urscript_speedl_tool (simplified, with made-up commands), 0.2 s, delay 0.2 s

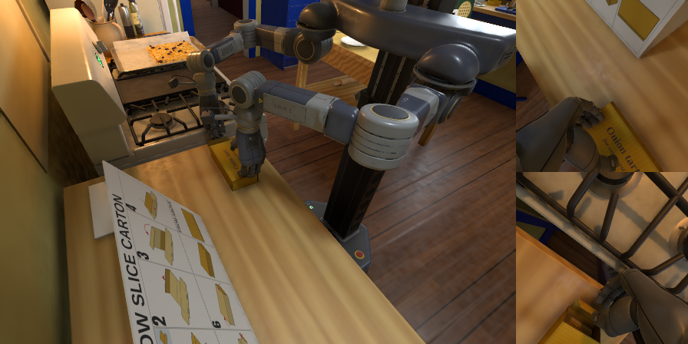R -140 561 765, 38 56 -73, -26 83 49, 12, tips 15 34 124, 21 60 125, 4 61 125, -13 61 122, -27 63 109. L -50 523 591, -30 79 54, -36 -61 71, 60, tips 15 -9 124, 21 -84 125, 4 -85 125, -13 -85 122, -28 -87 109. Base. Camera 1499, 1 69 72, 100 -2 0

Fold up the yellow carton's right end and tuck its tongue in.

right: speedl(in_tool([0.002, 0.018, 0.014, -0.03, 0.00, 0.00]), a=5)
right: rq_move(221)
right: set_thumb([0.000, 0.000, 0.000])
right: set_index([0.000, 0.000, 0.000])
right: set_middle([0.000, 0.000, 0.000])
right: set_ring([0.000, 0.000, 0.000])
right: set_little([0.000, 0.000, 0.000])
left: speedl(in_tool([0.000, 0.000, 0.000, 0.00, 0.00, 0.00]), a=5)
left: rq_move(62)
left: set_thumb([0.000, 0.000, 0.000])
left: set_index([-0.001, -0.006, 0.000])
left: set_middle([0.000, 0.000, 0.000])
left: set_ring([0.000, 0.000, 0.000])
left: set_little([0.000, 0.000, 0.000])
set_base([0.000, 0.000, 0.00])
